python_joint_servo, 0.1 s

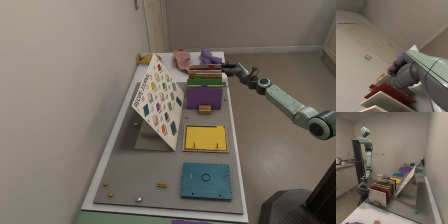R joints 99 24 69 77 -15 13, 63 -790 124, 68 -74 0, -74 -68 -1, 0, tips 20 48 148, 31 65 150, 9 65 150, -14 45 71. Torso joints 617. Base. Camera 875 8 817, -36 -65 -67, -83 55 -8
arm.servo_j([1.721, 0.423, 1.198, 1.351, -0.254, 0.227])
arm.gripper.move(0.000)
arm.move_thumb(0.020, 0.048, 0.148)
arm.move_index(0.031, 0.065, 0.150)
arm.move_middle(0.009, 0.065, 0.150)
arm.move_ring(-0.014, 0.045, 0.071)
torso.move(0.617)
base.move(0.000, 0.000, 0.000)

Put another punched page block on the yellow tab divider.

arm.servo_j([1.721, 0.422, 1.215, 1.292, -0.258, 0.288])
arm.move_thumb(0.023, 0.074, 0.137)
arm.move_index(0.028, 0.052, 0.145)
arm.move_middle(0.007, 0.052, 0.143)
arm.move_ring(-0.013, 0.045, 0.071)
